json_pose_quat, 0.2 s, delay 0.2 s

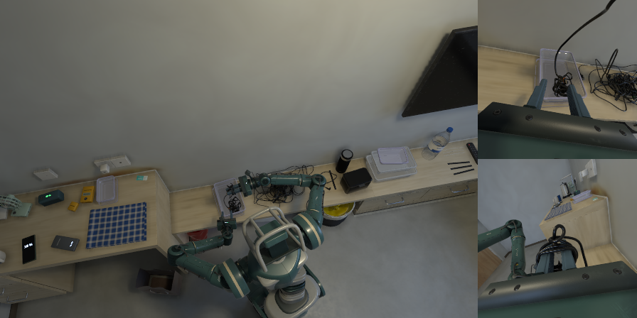R 468 1 395, 26 96 -9, 95 -27 -18, 14. L 447 51 169, 78 -40 -47, -46 -89 0, 40. Base. Camera -240 236 1998, 46 -21 -86, -52 -85 -7
{"right": {"position": [0.468, 0.001, 0.395], "rotation": [0.456, -0.624, -0.395, -0.496], "gripper": 0.014}, "left": {"position": [0.447, 0.051, 0.169], "rotation": [0.121, 0.835, -0.200, 0.499], "gripper": 0.040}, "base": [0.000, 0.000, 0.000]}

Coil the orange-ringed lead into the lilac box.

{"right": {"position": [0.468, 0.001, 0.396], "gripper": 0.000}, "left": {"position": [0.457, 0.035, 0.162], "rotation": [0.076, 0.847, -0.123, 0.511], "gripper": 0.036}}
